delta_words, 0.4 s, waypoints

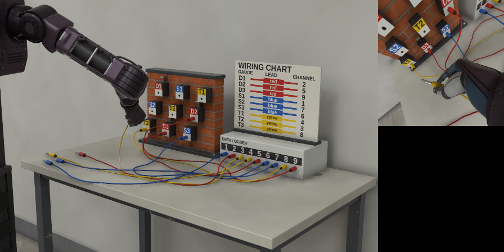R -214 416 1991, -47 50 73, 78 62 8, 3, tips 13 27 104, 13 48 105, 6 38 52, -9 36 47, -18 35 43. Base. Camera 561, 0 22 98, 100 0 0

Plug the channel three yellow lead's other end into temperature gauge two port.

R right 101 up 4 away 37 tipnear 2 cw 22 tipleft 20 close 3t501513496i502488495m500500500r500500500l500500500 B500500500
